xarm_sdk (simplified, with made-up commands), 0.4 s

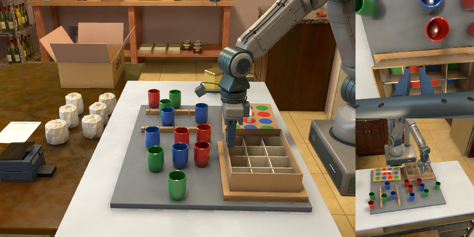R 501 208 132, 0 2 -100, 0 -100 -2, 17. Base. Camera 613 1116 632, 3 -90 -43, -100 -4 0
arm.set_servo_cartesian([501.0, 208.0, 131.5, -179.1, 0.1, 0.0])
arm.set_gripper_position(130)
base.move(0.0, 0.0, 0.0)

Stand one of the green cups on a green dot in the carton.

arm.set_servo_cartesian([588.1, 261.8, 131.2, -178.0, -0.2, -0.1])
